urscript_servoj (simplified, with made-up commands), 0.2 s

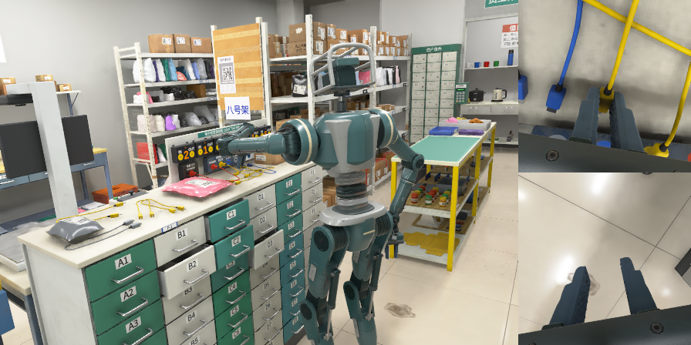R joints 2 56 -85 79 -164 25 -81, 93 -379 584, -1 -1 -100, 44 90 -1, 34. L joints 84 34 -80 83 66 -89 66, 596 196 1073, 32 11 -94, -31 95 1, 13. Torso joints 487. Base. Camera -1167 1065 1515, 85 -47 -24, -50 -87 -6
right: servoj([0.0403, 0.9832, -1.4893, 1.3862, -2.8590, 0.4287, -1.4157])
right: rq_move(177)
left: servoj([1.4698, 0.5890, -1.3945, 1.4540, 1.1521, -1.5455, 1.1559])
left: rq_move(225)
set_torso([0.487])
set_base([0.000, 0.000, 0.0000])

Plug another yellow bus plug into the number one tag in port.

right: servoj([0.0396, 0.9833, -1.4886, 1.3871, -2.8602, 0.4296, -1.4148])
left: servoj([1.5174, 0.6151, -1.3630, 1.4873, 1.1757, -1.6051, 1.1488])
left: rq_move(255)
set_base([0.000, 0.000, -0.0001])
